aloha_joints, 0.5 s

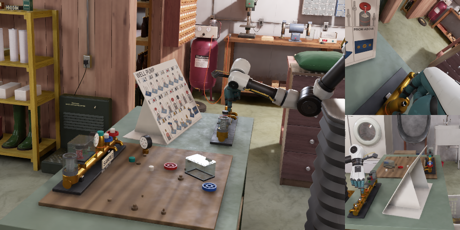R joints 23 20 83 -16 -93 66, 487 -467 969, 0 0 -100, 26 -96 0, 10, tips 15 30 124, 15 64 125, 6 44 62, -10 42 56, -22 42 51. Torso joints 446. Base. Camera 384 1463 1482, 17 -94 -28, -98 -19 4
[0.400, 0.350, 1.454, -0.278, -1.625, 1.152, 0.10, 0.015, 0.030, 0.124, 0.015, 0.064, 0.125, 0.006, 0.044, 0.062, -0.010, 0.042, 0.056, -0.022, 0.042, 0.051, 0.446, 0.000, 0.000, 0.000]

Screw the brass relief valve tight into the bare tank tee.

[0.512, 0.300, 1.291, -0.386, -1.746, 1.394, 0.00, 0.019, 0.062, 0.110, 0.022, 0.030, 0.108, 0.006, 0.045, 0.062, -0.011, 0.042, 0.056, -0.021, 0.041, 0.052, 0.446, 0.000, 0.000, 0.000]
